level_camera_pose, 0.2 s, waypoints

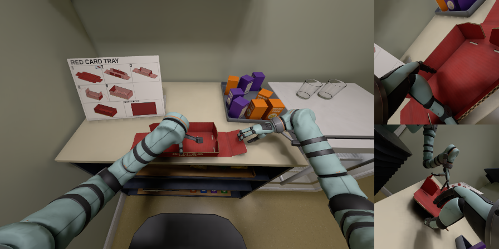R 253 460 303, -42 91 0, -91 -42 0, 39, tips 13 14 104, 18 65 105, 3 65 105. L -25 457 298, 0 100 -9, -2 -9 -100, 81, tips 14 32 88, 18 -90 104, 3 -137 74. Base. Head 1 42. Camera 505, 0 76 65, 100 0 0
R563615326458591500409458500039t500500500i500500500m500500500 L494614325500600491498491400081t500500500i500500500m500500500 B500500500 E500500

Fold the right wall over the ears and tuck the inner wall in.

Rm500499500 Lt497498502i501498499m501504506
